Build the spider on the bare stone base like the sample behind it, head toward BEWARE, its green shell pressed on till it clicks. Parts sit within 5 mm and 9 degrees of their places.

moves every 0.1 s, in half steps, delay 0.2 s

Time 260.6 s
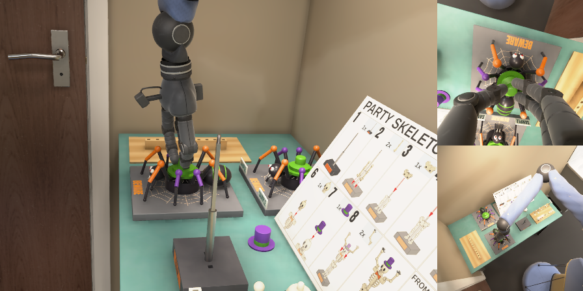C522 R489592469512599509465496593009t500484676i515512677m485519678e528465375

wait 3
Rt500506497i500496498m500494498
R497496500t500499500i500499500m500499500
Rt500498500i500502500m500502500
Rt500498500i500503500m500503500
R498492499t500497500i500505500m500504500
R498484499t500492500i500512500m500508500
R497470498t500491500i500515500e502482494
R495456496i500511501m500503500
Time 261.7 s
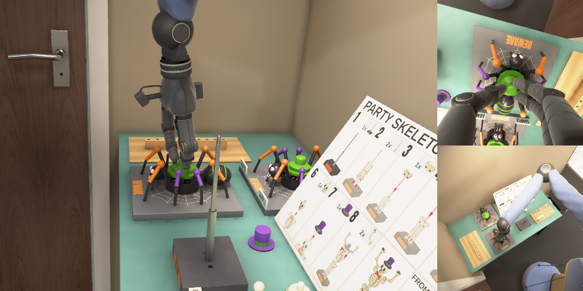C522 R489591469512599509465496593017t500480676i515516677m485523678e528465375

R491446493501500498500t500496500i500505501
R485442486507500495500
R482448481511500489500e505476468
R478456476518500484500e504480465
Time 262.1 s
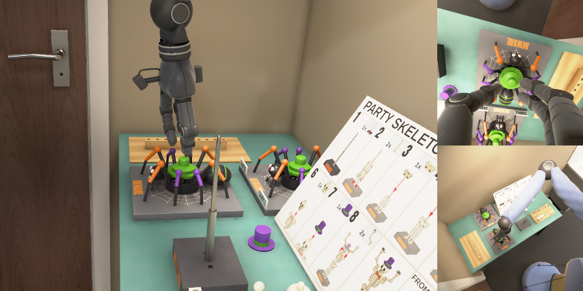C522 R488581468513599511464494593034t500472676i515528678m485528678e528460373

R475464473521500483500
R475470470521500483500
R477476474517500485500
R479482481511500489500
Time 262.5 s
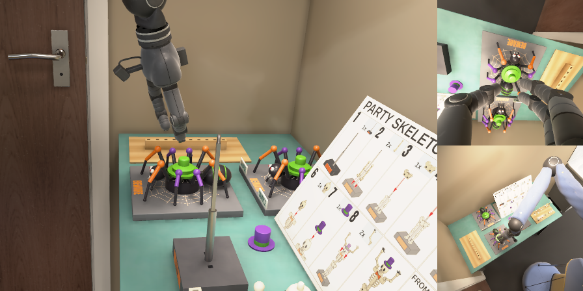C522 R484572463524594524463486592034t500471676i515528678m485527678e529455367

R484484488509500492500
R487486490508500493500
R490490490505500497500
R490492490
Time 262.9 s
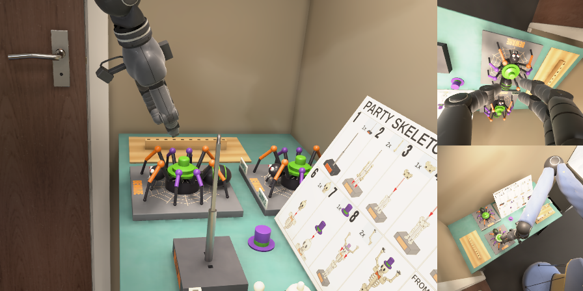C522 R481568459531589533462480590034t500471676i515528678m485527678e530455364

R492492494501500498500
R494494498
R494496498
hold
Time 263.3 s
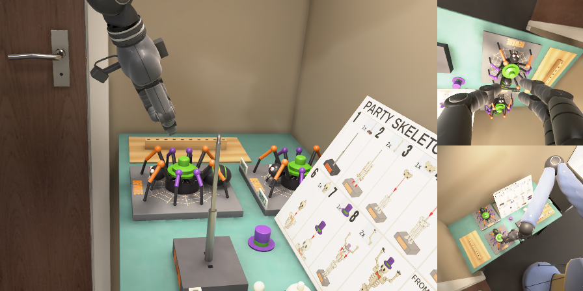C522 R480567458533588535461479590034t500471676i515528678m485527678e530455363

hold
hold
hold
hold
